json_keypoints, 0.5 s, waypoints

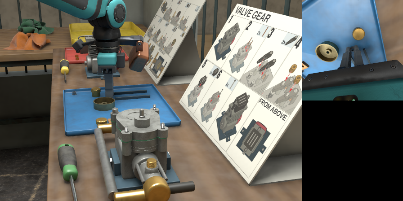R 482 419 20, 0 0 -100, 18 98 0, 9. Camera 395 -604 373, 19 92 -35, 98 -20 0
{"arm": {"points": [482.4, 419.7, 140.1, 479.6, 405.0, 20.2, 484.7, 433.7, 20.1]}}

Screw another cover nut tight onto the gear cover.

{"arm": {"points": [485.5, 398.1, 180.0, 484.7, 388.4, 60.0, 485.6, 408.6, 60.0]}}
